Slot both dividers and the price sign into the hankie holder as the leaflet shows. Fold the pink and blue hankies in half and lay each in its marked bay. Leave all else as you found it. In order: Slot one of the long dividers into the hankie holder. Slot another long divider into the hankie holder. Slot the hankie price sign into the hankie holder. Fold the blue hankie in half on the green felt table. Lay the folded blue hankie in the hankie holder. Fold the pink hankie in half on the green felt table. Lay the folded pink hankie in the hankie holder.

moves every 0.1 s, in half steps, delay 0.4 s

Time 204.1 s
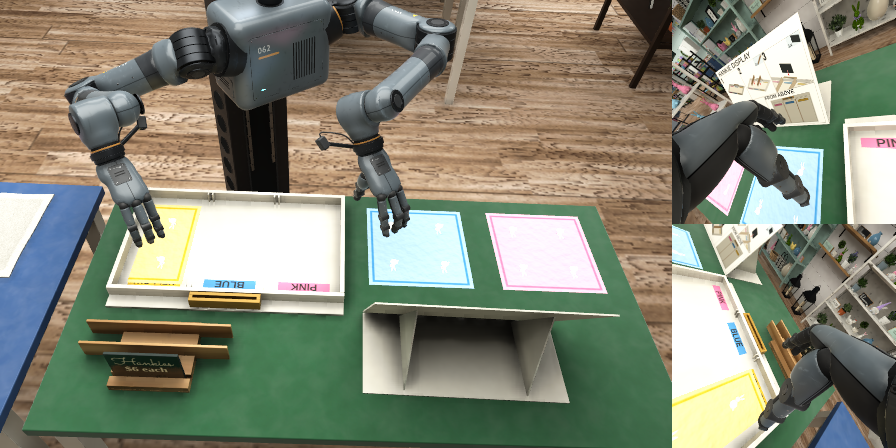C548 R408709443500600500557500418096t517487622i529606624m506607625r482607621e354700533 L529708451500600501442499582096t517513622i529394623m506393625r482393621e565660546

hold
L499500502499500502500
L495504502499500506500
L486510504498498515500
L478514506496496528500e514512512
L470516508495494538500e520518518
L464516512493490549500e524526523
L457512515492486560500e529532530
L455506516493480570500e532536536
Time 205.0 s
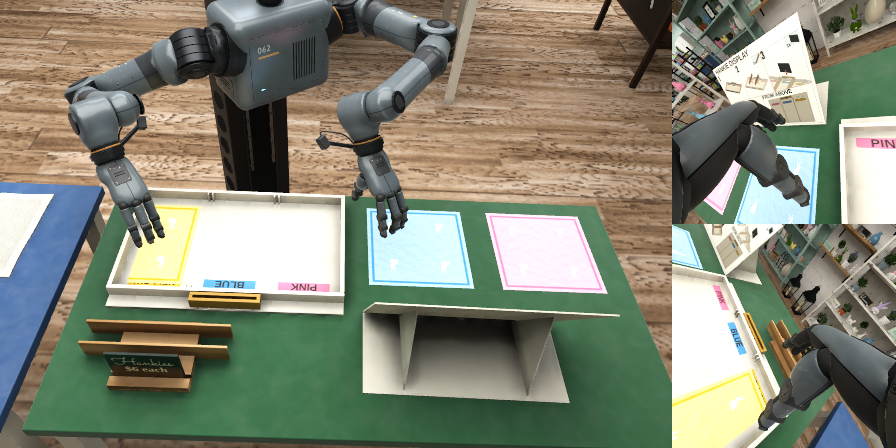C548 R407709443500600500557500418096t517487622i529606624m506607625r482607621e354700533 L527709451495600500442497582096t517513622i529394623m506393625r482393621e566661546

L454492518495474582500e533544544
L460476519497468592500e536548554
L472458517499460600500e535546561
L492440514501454608500e532548566
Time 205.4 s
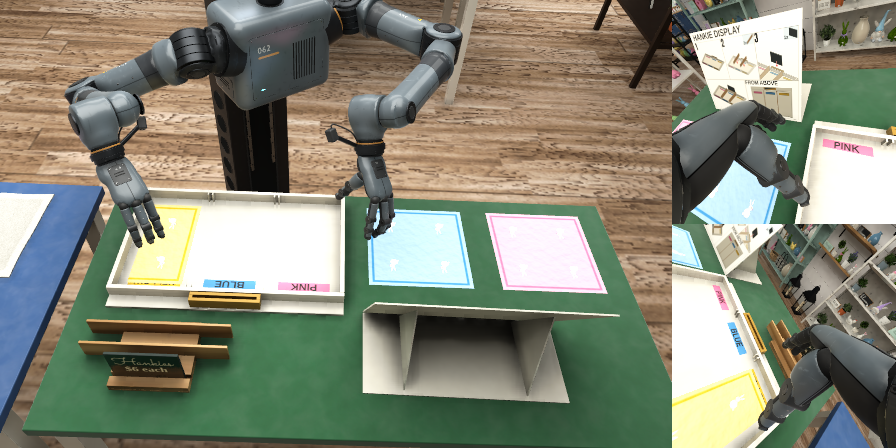C548 R407709443500600500557500418096t517487622i529606624m506607625r482607621e354700533 L518713453461592494440480578096t517513622i529394623m506393625r482393621e571666551

L515424511505448618500e530548574
L541414505510442625500e526542576
L569406500516438632500e518538570
L592406496520438637500e514532565
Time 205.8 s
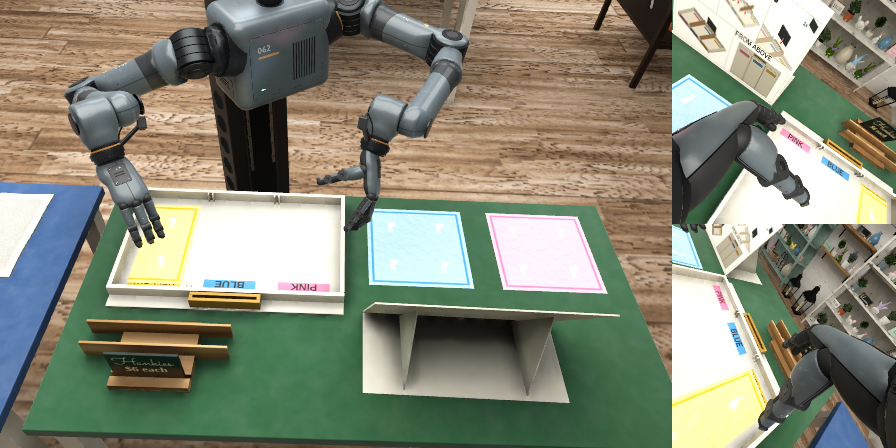C548 R407709443500600500557500418096t517487622i529606624m506607625r482607621e354700533 L509708456421558479446450567096t517513622i529394623m506393625r482393621e578675562

L610414495522440641500e510522556
L619428496525444644500
L623444497526448647500
L615466503526452647500e501512523
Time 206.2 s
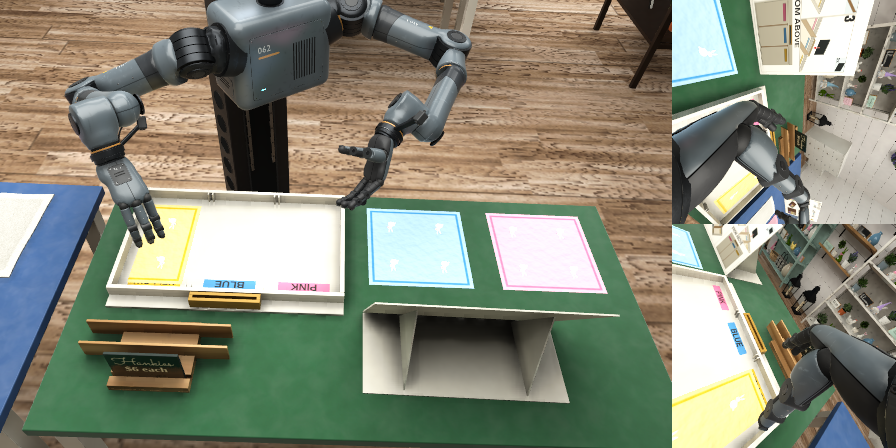C548 R408709443500600500557500418096t517487622i529606624m506607625r482607621e354700533 L516686456424475439493411546096t517513622i529394623m506393625r482393621e584684577

L604490507526454647500e501502514
L585512511525458644500e500506509
L568534517524458642500e499508506
L550552526525458635500e499506506
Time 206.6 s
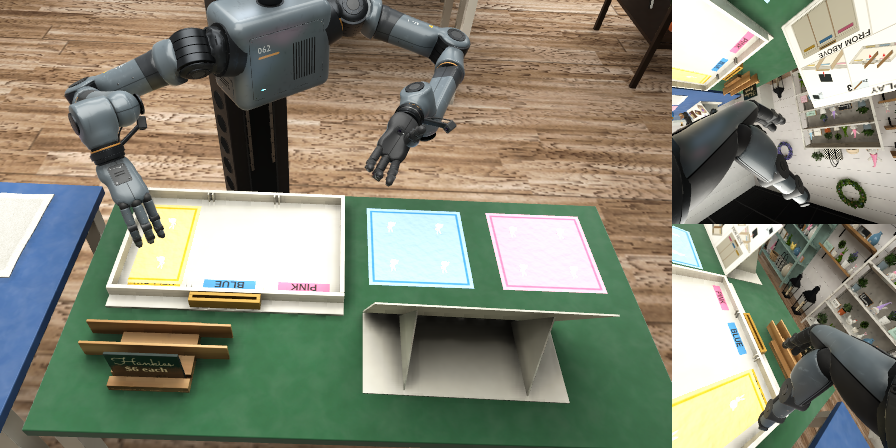C548 R408709443500600500557500418096t517487622i529606624m506607625r482607621e354700533 L543669454504449414563435542096t517513622i529394623m506393625r482393621e585688587

L534564533526456627500e501502507
L521572544527454616500e501500510
L513574555529450603500e501502514
L508570564530450590500e502496517
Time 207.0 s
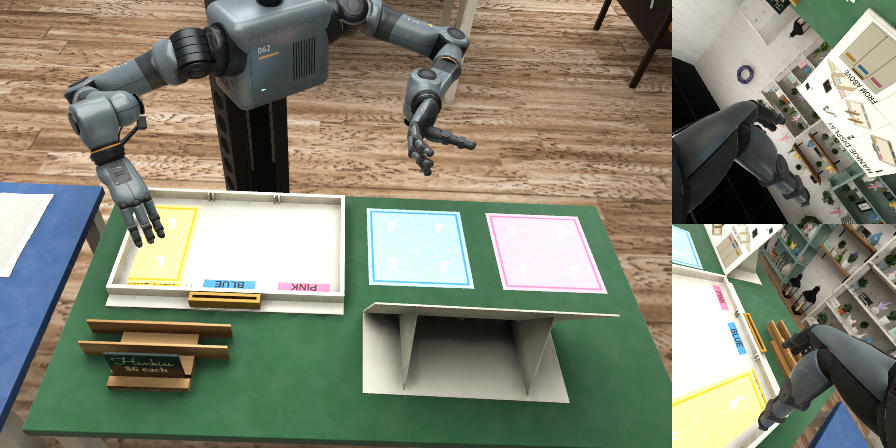C548 R407709443500600500557500418096t517487622i529606624m506607625r482607621e354700533 L564673456561506421579509561096t517513622i529394623m506393625r482393621e586688590

L507566570531448577500e503494523
L505560574528448564500e503492523
L505552574526450551500e502492524
L506542572524456539500e501496523
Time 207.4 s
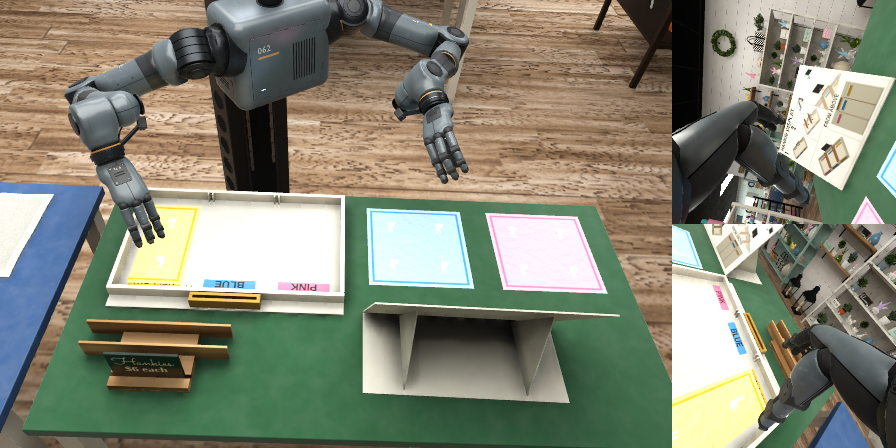C548 R408709443500600500557500418096t517487622i529606624m506607625r482607621e354700533 L570690466548571449527543586096t517513622i529394623m506393625r482393621e586689593

L505534565522460531500e501494519
L504526555520466522500e503490515
L503518543516474516500
L502512533512482511500
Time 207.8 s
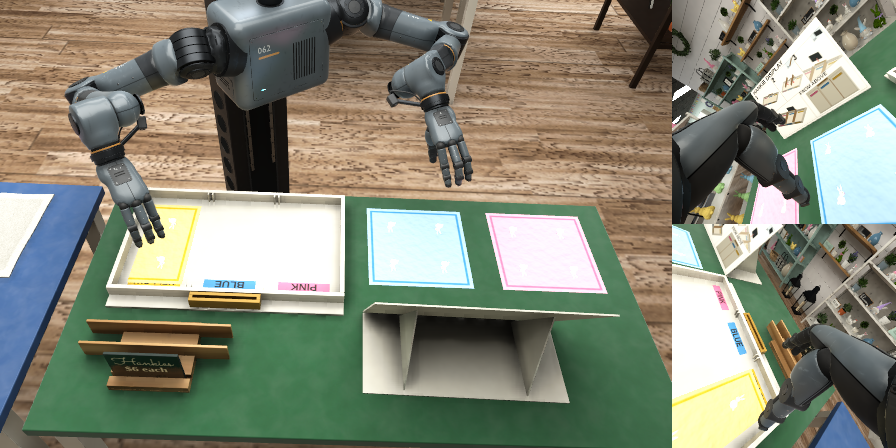C548 R408709443500600500557500418096t517487622i529606624m506607625r482607621e354700533 L570704483518596480474525593096t517513622i529394623m506393625r482393621e586688598

L502508522508488507500
hold
hold
L500500500
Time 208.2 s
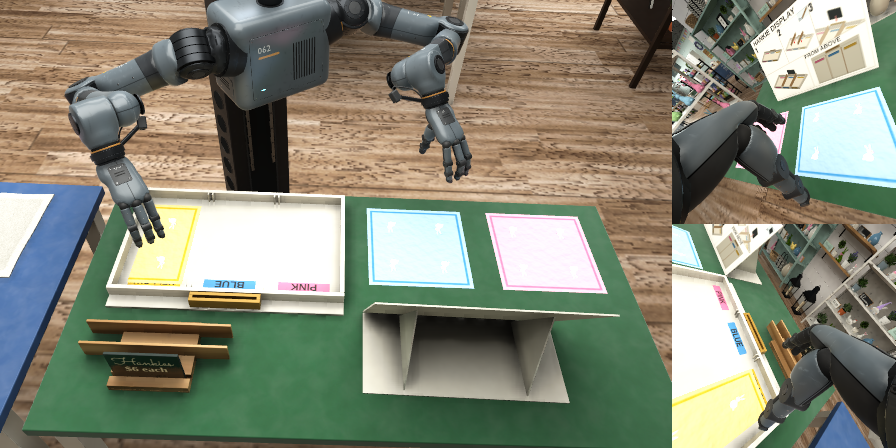C548 R408709443500600500557500418096t517487622i529606624m506607625r482607621e354700533 L570711496503600497448504585096t517513622i529394623m506393625r482393621e587686602

hold
hold
B501500496
B503500487
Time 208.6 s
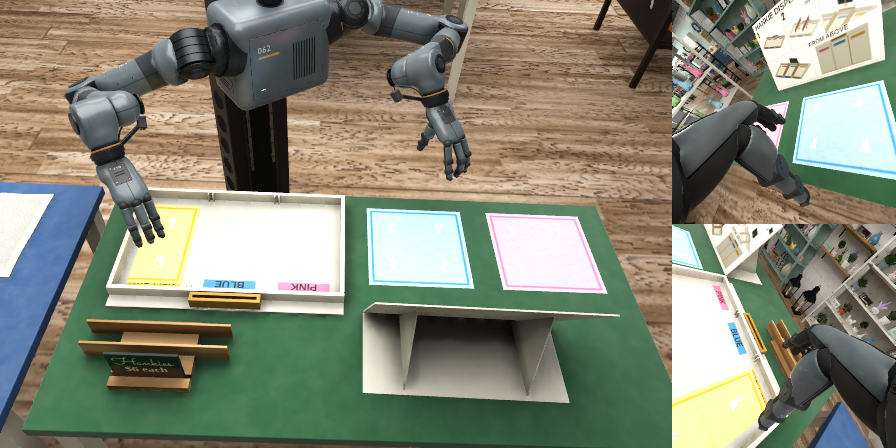C548 R408709443500600500557500418096t517487622i529606624m506607625r482607621e354700533 L570712499500600500443500582096t517513622i529394623m506393625r482393621e587686603

B505500472
R498500499 L497500496 B507500458
B509499446
R496502500 B512499437
L499500497 B513499431
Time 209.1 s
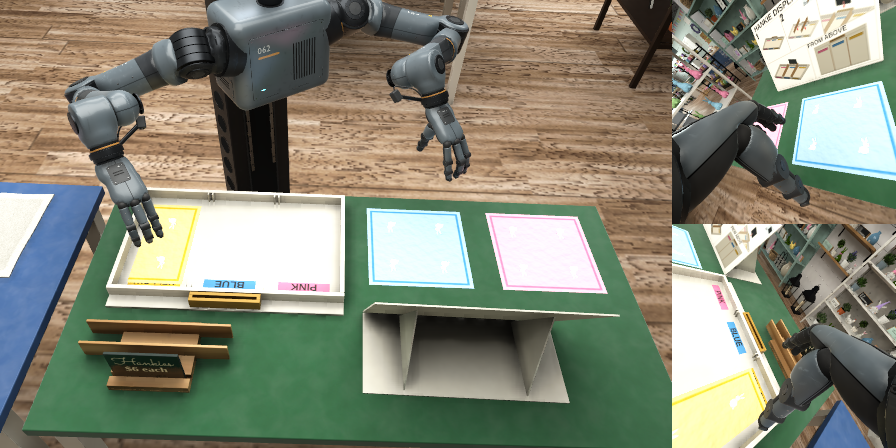C548 R406709443500600500556500417096t517487622i529606623m506607625r482607621e354700534 L569712497500600500444500583096t517513622i529394623m506393625r482393621e587686601

R500500500 B514499427
B514499424
B514499424
B513499427
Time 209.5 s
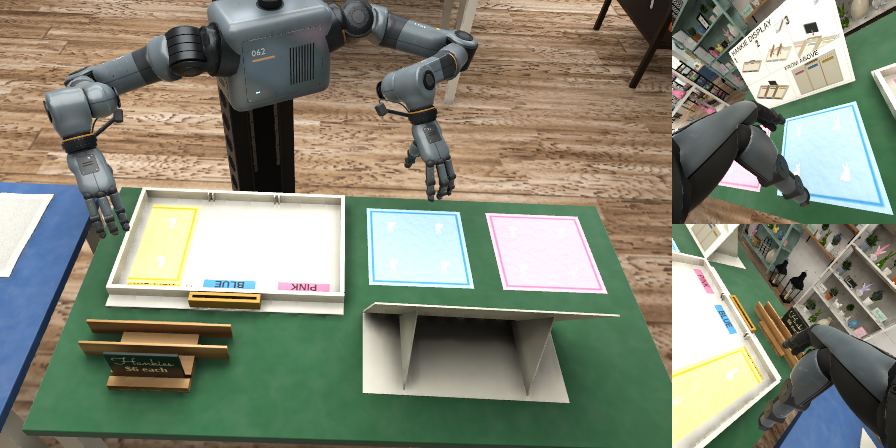C548 R390709448500600500546500411096t517487622i529606623m506607625r482607621e349700547 L559712481500600500455500589096t517513622i529394623m506393625r482393621e590686578

R499500502 L499500502 B512499434
B511499442
B510499452
L502500501 B507500464
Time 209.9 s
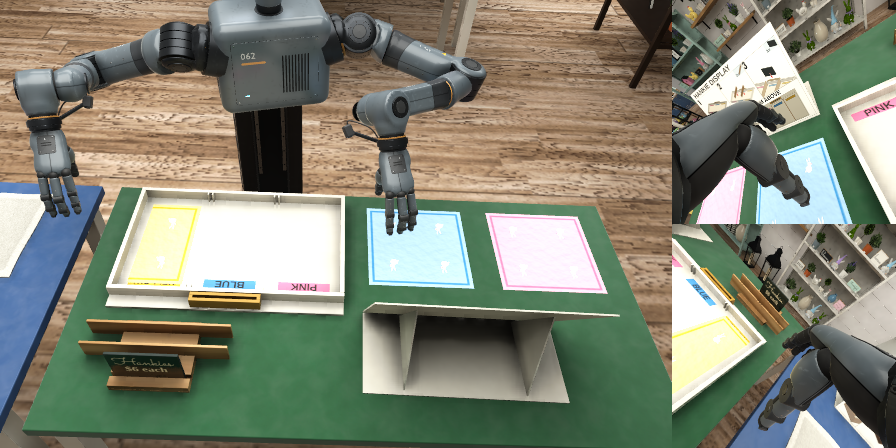C548 R362709463500600500522500403096t517487622i529606623m506607625r482607621e346700567 L533712453500600500478500598096t517513622i529394623m506393625r482393621e588686543

R501500498 B504500478
R503498499 L503498502 B502500489
R503498499 L505498503 B501500489
B501500475
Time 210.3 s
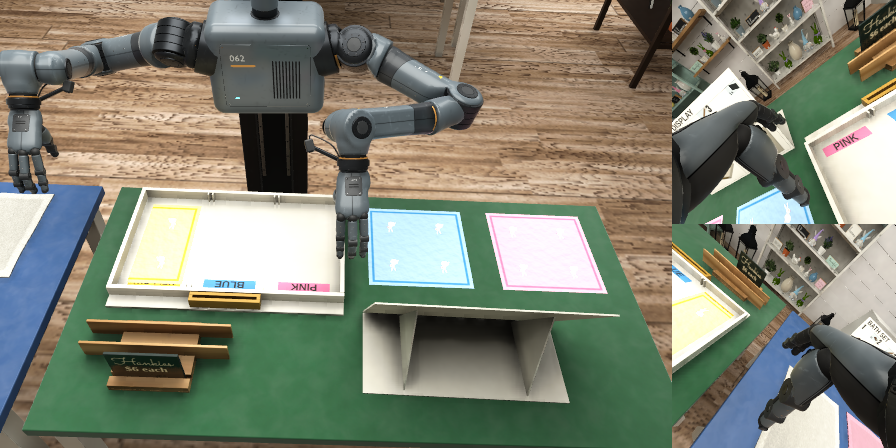C548 R343709479501600500504500400096t517487622i529606623m506607625r482607621e347700583 L510712438500600500496500600096t517513622i529394623m506393625r482393621e580686516

R500500500 L498500499 B503500455
R496500503 B504500442
L494500499 B503500441
B503500451
